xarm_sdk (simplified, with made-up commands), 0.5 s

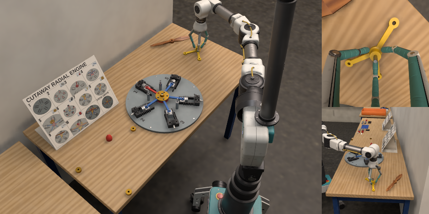R 329 -842 25, 0 0 -100, -92 40 0, 35, tips 0 -24 200, 21 12 200, -21 12 199. Base. Camera 273 819 1346, 12 -64 -76, -99 -17 -1
arm.set_servo_cartesian([329.1, -842.3, 24.6, -179.8, -0.2, -113.5])
arm.set_gripper_position(171)
arm.move_thumb(0.0, -23.8, 199.6)
arm.move_index(20.7, 11.7, 199.7)
arm.move_middle(-20.8, 12.3, 199.5)
base.move(0.0, 0.0, 0.0)

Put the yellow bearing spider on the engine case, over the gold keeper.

arm.set_servo_cartesian([329.2, -842.0, 24.7, -179.7, -0.1, -113.5])
arm.set_gripper_position(42)
arm.move_thumb(0.0, -8.3, 196.4)
arm.move_index(3.7, 1.6, 195.1)
arm.move_middle(-4.9, 3.0, 195.9)
